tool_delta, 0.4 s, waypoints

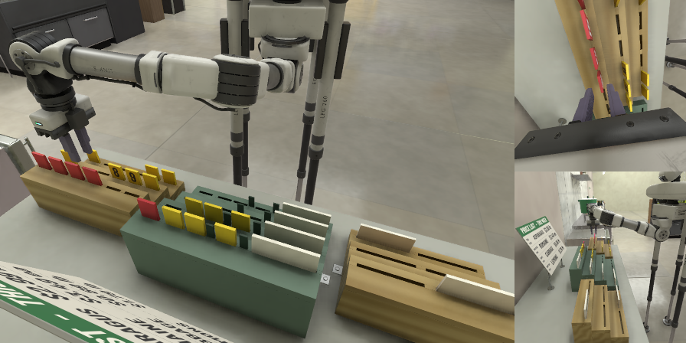R -400 416 563, 0 100 0, 35 0 94, 25. Base. Camera 623, 1 64 77, 100 -1 0

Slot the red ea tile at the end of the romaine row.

R548500545500500500500 B500500500
